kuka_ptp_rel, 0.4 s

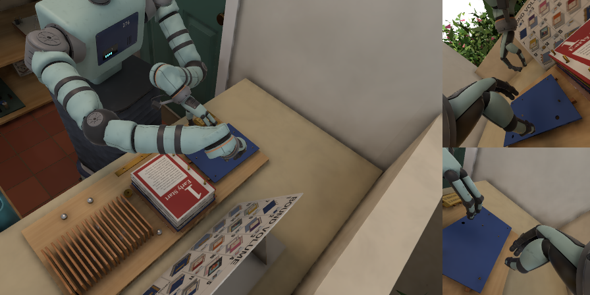R joints 86 39 -52 53 128 -88 -14, 647 -111 125, -12 3 -99, 36 93 -1, 12, tips 13 26 104, 18 51 105, 4 52 105. L joints 60 2 -44 105 39 -138 110, 510 -63 111, 30 3 -95, -95 -8 -31, 60, tips 12 -3 105, 18 -76 105, 4 -76 105. Torso joints 181. Base. Camera 852 -627 858, -26 56 -78, 84 54 10

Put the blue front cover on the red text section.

R: PTP_REL {A1 -1.09, A2 2.38, A3 0.37, A4 3.97, A5 0.12, A6 0.57, A7 1.07}
R: GRIP(12.0)
L: PTP_REL {A1 -0.12, A2 -1.67, A3 -0.34, A4 0.05, A5 -0.57, A6 -1.92, A7 0.60}
SET_base({forward 20.6, left 20.8, turn_left 2.43})
